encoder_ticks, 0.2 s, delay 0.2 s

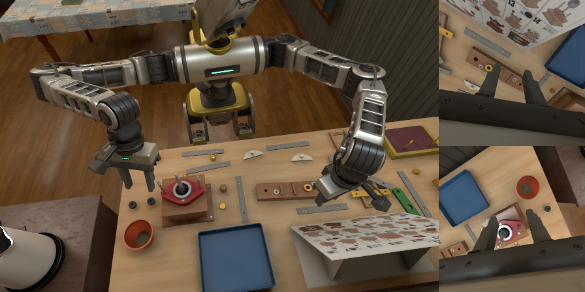R joints 127 55 -104 105 -83 93 66, 459 -272 304, 29 -10 -95, -32 -95 1, 48. L joints 101 31 -90 67 -83 98 50, 551 201 223, 0 0 -100, 23 -97 0, 39. Torso joints 384. Base. Camera 748 -98 827, -57 6 -82, 17 98 -4
3488,2673,860,3248,1107,3111,2802,48,3195,2396,1020,2813,1098,3168,2622,39,384,0,0,2048

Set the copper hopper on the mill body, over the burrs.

3486,2672,861,3246,1107,3109,2797,48,3194,2400,1020,2816,1098,3167,2621,39,384,7,0,2015
